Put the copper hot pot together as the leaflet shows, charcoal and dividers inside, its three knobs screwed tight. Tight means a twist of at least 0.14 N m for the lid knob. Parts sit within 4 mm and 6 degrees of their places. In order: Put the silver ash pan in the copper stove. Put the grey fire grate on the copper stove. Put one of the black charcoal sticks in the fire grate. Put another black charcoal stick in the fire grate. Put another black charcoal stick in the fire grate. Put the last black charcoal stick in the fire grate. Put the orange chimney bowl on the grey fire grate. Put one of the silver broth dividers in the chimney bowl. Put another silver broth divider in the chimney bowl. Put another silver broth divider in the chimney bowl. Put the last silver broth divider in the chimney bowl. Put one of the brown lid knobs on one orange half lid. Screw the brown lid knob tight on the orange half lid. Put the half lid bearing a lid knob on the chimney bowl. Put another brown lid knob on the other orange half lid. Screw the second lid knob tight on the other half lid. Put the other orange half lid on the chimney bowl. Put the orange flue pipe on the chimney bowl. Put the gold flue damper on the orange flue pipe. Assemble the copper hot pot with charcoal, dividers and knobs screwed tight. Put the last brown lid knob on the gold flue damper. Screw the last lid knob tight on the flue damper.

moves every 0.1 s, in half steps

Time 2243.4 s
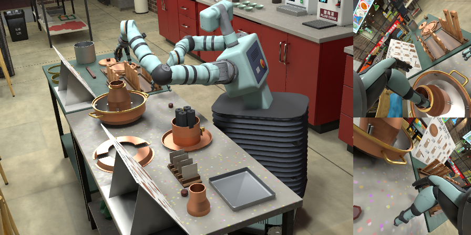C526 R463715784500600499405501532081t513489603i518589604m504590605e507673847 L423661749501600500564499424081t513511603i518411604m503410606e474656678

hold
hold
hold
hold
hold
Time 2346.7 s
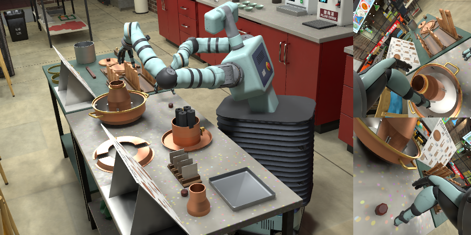C526 R469715770500600500405500532081t513489603i518589604m504590605e512673835 L430661735501600500564500424081t513511603i518411604m503410606e479656666

hold
hold
hold
hold
hold
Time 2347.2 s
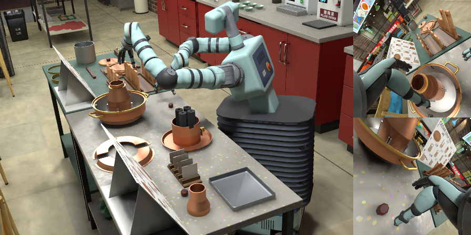C526 R469715770500600500405500532081t513489603i518589604m504590605e512673835 L430661734501600500564500424081t513511603i518411604m503410606e479656666

hold
hold
hold
B502499500
B509492500
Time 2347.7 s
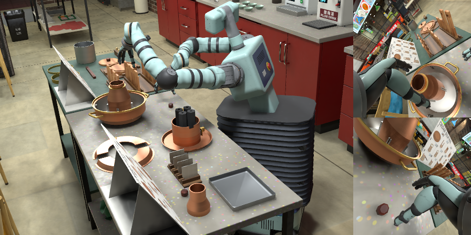C526 R469714770500600500405500532081t513489603i518589604m504590605e511673835 L429660734500600501564500424081t513511603i518411604m503410606e479656666

B519483500
B525478500
B522480500
B513488500
hold
